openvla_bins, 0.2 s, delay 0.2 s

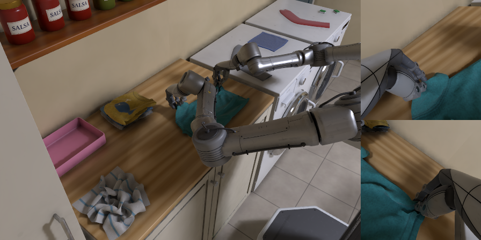R 189 -174 1504, -10 78 62, -83 -41 38, 0, tips 19 51 132, 27 60 137, 6 56 135, -11 51 132. L -6 -69 1374, 6 68 73, 67 52 -53, 0, tips 19 -52 130, 26 -64 136, 6 -62 135, -11 -58 131. Base. Camera 915, 0 -75 -67

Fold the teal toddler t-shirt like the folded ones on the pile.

128 128 128 128 128 128 0 128 128 128 128 128 128 128 128 128 128 128 128 129 126 125 129 127 128 0 128 128 128 128 128 128 128 128 128 128 128 128 128 128 128
